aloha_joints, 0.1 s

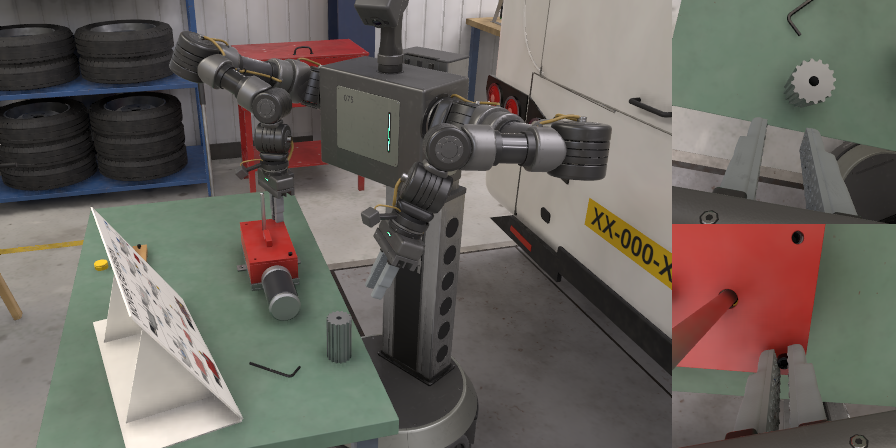R joints 112 11 -109 134 -65 6 43, 361 -96 927, 0 0 -100, -21 -98 0, 8. L joints 119 67 -110 116 -68 5 -70, 522 394 1006, 36 -21 -91, -50 -87 0, 27. Torso joints 689. Base. Camera 1262 1070 1633, -62 -65 -45, -72 69 -1
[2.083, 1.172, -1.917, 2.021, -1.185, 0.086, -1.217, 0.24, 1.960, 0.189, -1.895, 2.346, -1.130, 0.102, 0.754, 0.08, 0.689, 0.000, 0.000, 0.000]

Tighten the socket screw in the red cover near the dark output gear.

[2.083, 1.172, -1.917, 2.021, -1.185, 0.086, -1.217, 0.24, 1.953, 0.191, -1.888, 2.346, -1.139, 0.102, 1.017, 0.21, 0.689, 0.000, 0.000, 0.000]
